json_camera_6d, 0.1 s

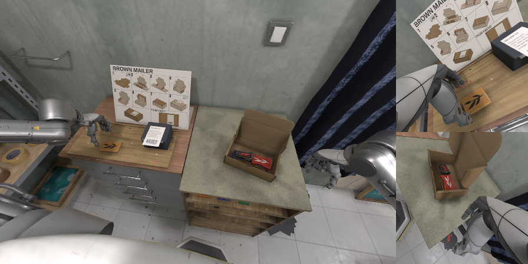R 445 167 594, 9 85 51, -27 -47 84, 42, tips 12 11 134, 16 91 135, 7 47 80, -11 43 71. L -433 18 728, -1 74 67, -8 67 -74, 75, tips 11 -5 134, 25 -97 136, 7 -97 136, -12 -98 131. Base. Head 15 50. Camera 1540, 0 -64 -77
{"right": {"position": [0.445, 0.167, 0.594], "rotation": [-0.958, 0.215, -0.192, -0.274, -0.473, 0.838], "gripper": 0.042, "thumb": [0.012, 0.011, 0.134], "index": [0.016, 0.091, 0.135], "middle": [0.007, 0.047, 0.080], "ring": [-0.011, 0.043, 0.071]}, "left": {"position": [-0.433, 0.018, 0.728], "rotation": [0.996, 0.066, -0.054, -0.084, 0.669, -0.739], "gripper": 0.075, "thumb": [0.011, -0.005, 0.134], "index": [0.025, -0.097, 0.136], "middle": [0.007, -0.097, 0.136], "ring": [-0.012, -0.098, 0.131]}, "base": [0.000, 0.000, 0.000], "head": [0.262, 0.873]}

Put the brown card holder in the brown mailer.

{"right": {"position": [0.445, 0.167, 0.594], "rotation": [-0.958, 0.214, -0.193, -0.274, -0.473, 0.837], "gripper": 0.043, "thumb": [0.012, 0.010, 0.134], "index": [0.017, 0.091, 0.136], "middle": [0.007, 0.047, 0.080], "ring": [-0.011, 0.043, 0.071]}, "left": {"position": [-0.433, 0.030, 0.743], "rotation": [0.996, 0.065, -0.055, -0.085, 0.690, -0.718], "gripper": 0.075, "thumb": [0.011, -0.005, 0.134], "index": [0.025, -0.097, 0.136], "middle": [0.007, -0.097, 0.136], "ring": [-0.012, -0.098, 0.131]}, "base": [0.000, 0.000, 0.000], "head": [0.261, 0.873]}
